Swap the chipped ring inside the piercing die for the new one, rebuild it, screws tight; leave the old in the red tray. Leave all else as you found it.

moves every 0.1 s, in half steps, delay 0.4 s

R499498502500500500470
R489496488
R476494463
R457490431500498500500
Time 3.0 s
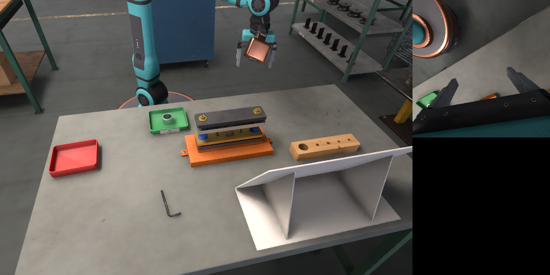C544 R551624485500600500600500492110

R439488399500496500500
R428486379500492500500
R420486367500488500500
R417484364498486499500
R415484363497484500500
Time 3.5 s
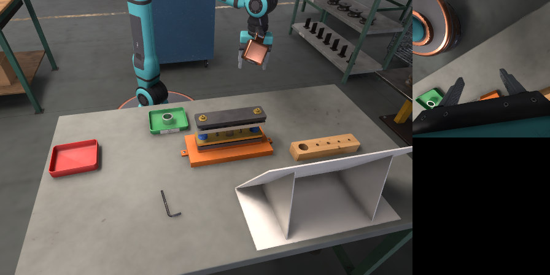C544 R548624479500600500600500492080

R414484361497484500500
R414484361499484502500
R415484360499484502500
R415484360499484502500
R415486360497484500500
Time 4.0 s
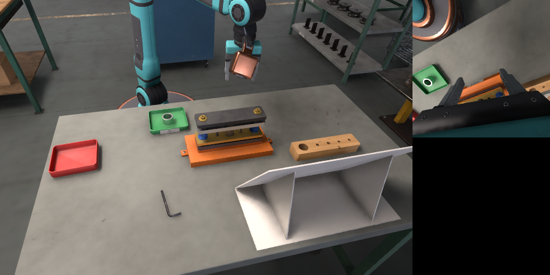C544 R534621454501600501600499500080

R415488360497484500500
R417496361499484502500
R415508363499484502500
R417522364499484502500
R418534365499484502500
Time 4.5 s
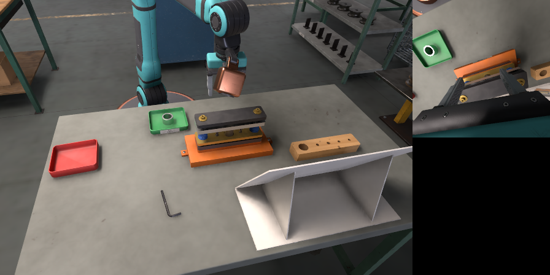C544 R518619427500600501599499511080

R419544368499484502500
R421552368499484502500
R422556371498484499500
R423560372498484499500
R423560372498484499500
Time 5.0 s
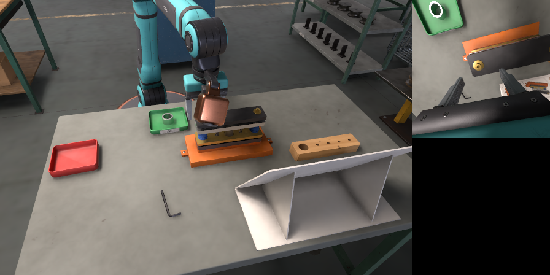C544 R503622401500600501598500521080

R422562374499484502500
R425564376499486502500
R428566382499488502500
R441570406
R460570436
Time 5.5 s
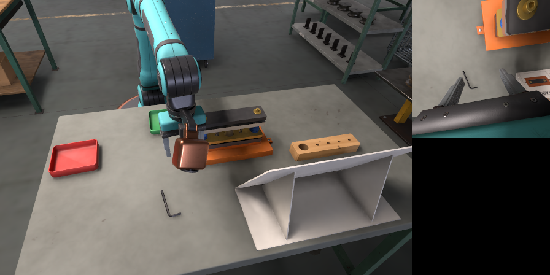C544 R489633376501600501595499531080

R478558468
R491536486
hold
hold
hold
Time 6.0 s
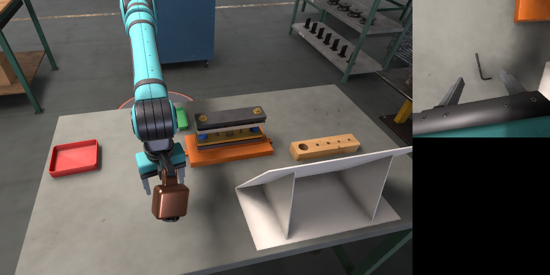C544 R477647357500600501593500537080

hold
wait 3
R497494503
R496494505
hold
hold
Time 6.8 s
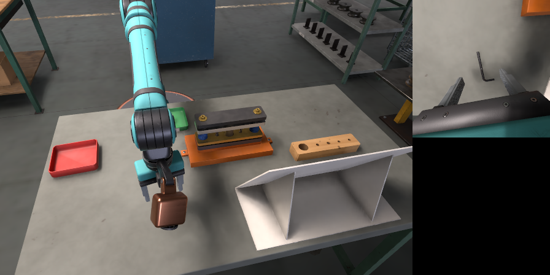C544 R477650356500600500593500537080

hold
R497500503500500500460
R496516510500502500460
R493536518500506500460
R493556520498506499467
R491564519
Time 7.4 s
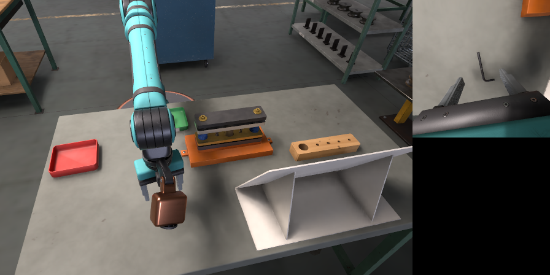C544 R476650356500600500593500537080

R494556513
R496542507500502500500
hold
R499510502
hold
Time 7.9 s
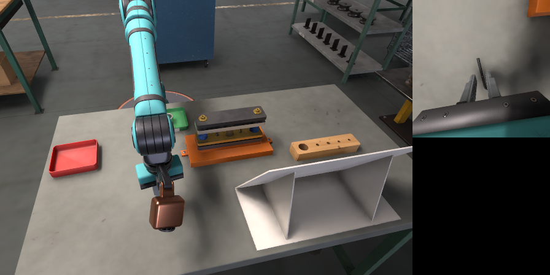C544 R475658359500600500594500535021

hold
hold
hold
R500500503
R500502503
R500506503
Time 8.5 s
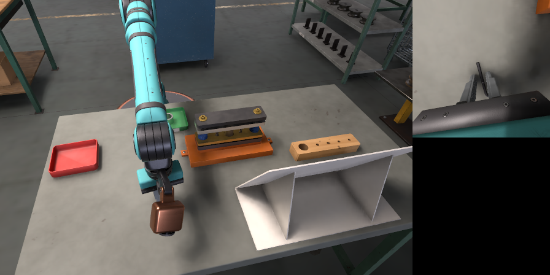C544 R475663359500600500594500534021

R499506502
hold
R499498502
hold
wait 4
R499498502500500500478
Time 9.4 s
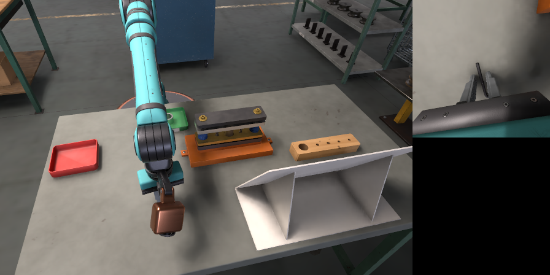C544 R475663359500600500594500534021

hold
R497498503
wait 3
R500472506
R506448511
R523420531500502500500
R542404552498504499500
R559400570
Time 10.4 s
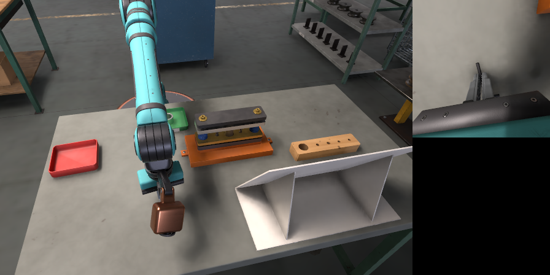C544 R475663359500600500594500534005

R569398582500506500500
R573400587500506500500
R574402588501508498500
R574404591501508498500
R577406594
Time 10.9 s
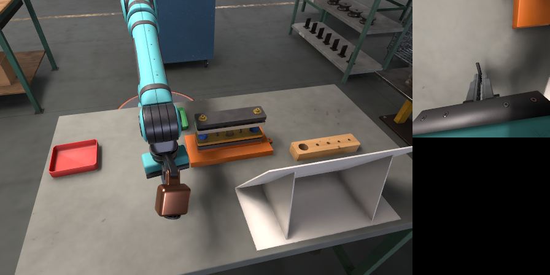C544 R480651365500600500594500533005

R579412595500506500500
R582416598500506500500
R585430603500508500500
R590446607501508498500
R591470611501508498500
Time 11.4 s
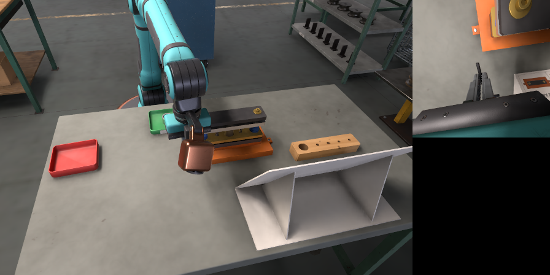C544 R495633381500600500596500529005

R591490609501506498500
R579514595
R562530575501504498500
R539538550
R519536527
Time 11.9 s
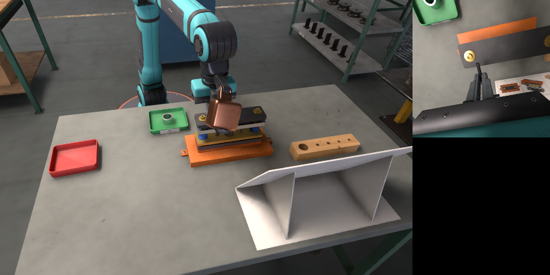C544 R511621400500600500597500524005

R508522512
hold
hold
hold
hold
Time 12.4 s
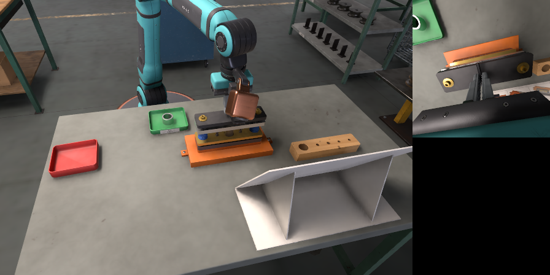C544 R523626414500600500598500522005

R497498503500500500534
hold
hold
hold
hold
hold
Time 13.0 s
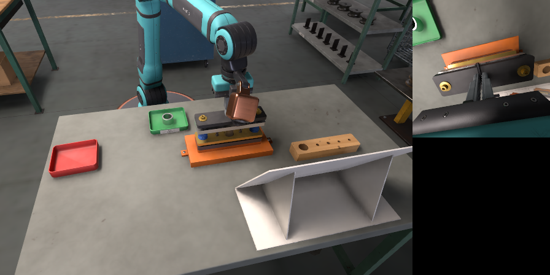C544 R523627414500600500598500521009

hold
hold
hold
hold
hold
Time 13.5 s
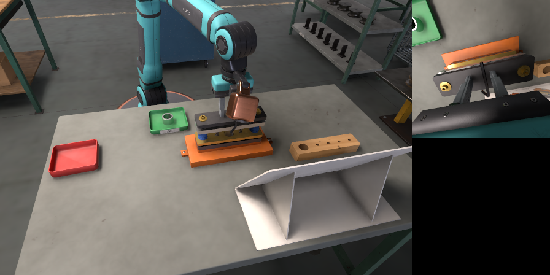C544 R523627414500600501598500522039

hold
hold
R497478500498494499500
R498462499498482499500
R500456497498452499500
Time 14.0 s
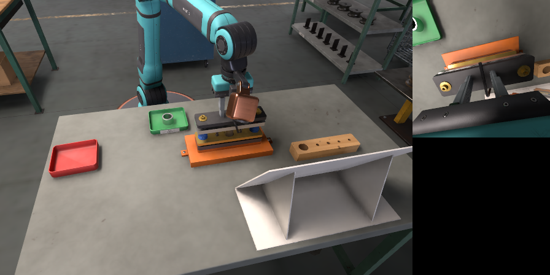C544 R523627414500600501598500522039

R501462496500420500500
R501476493499394502500
R501482490499382502500
R501488487500380500500
R502492486500378500500
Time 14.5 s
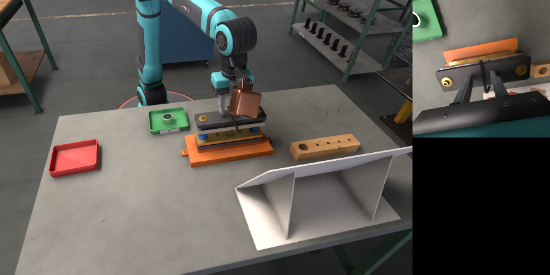C544 R523624414501600500596499529039

R503494481500378500500
R504496480500378500500
R504496480500378500500
R504496480500378500500
R503496481500376500500
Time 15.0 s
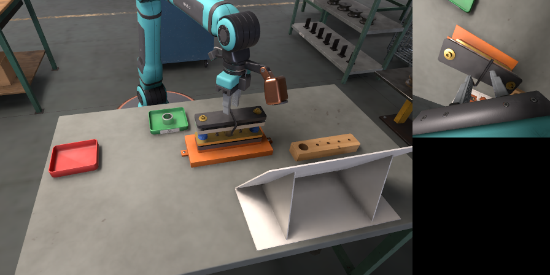C544 R524621412500600500552500585039

R503494481500376500500
R503496481500376500500
R504496480500376500500
R503498481502376501500
R504500483502378501500
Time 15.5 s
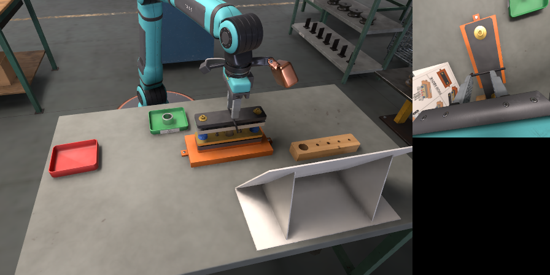C544 R525620407500600499474501597039

R503502487500378500500
R502508489500382500500
R501520493500400500500
R500532494500422500500
R500544497500452500500
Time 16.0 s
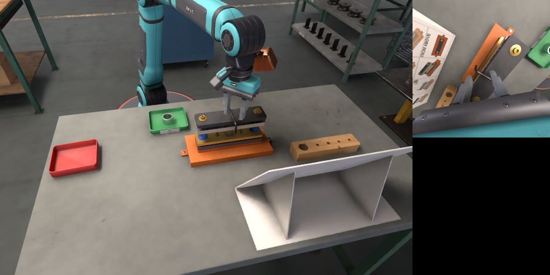C544 R526620404500600500412500547039

R497546500
R499534502
R497520503
hold
hold
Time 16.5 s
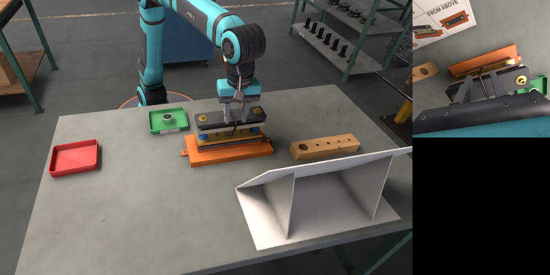C544 R526625402501600500401501486039

hold
R499498502500500500460
hold
hold
hold
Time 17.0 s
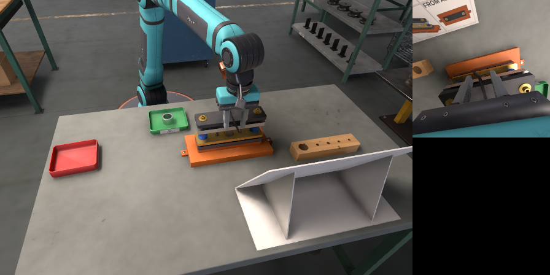C544 R526629402500600500402500482039

hold
hold
R499472502
R495446503500506500500
R479424509500530500500
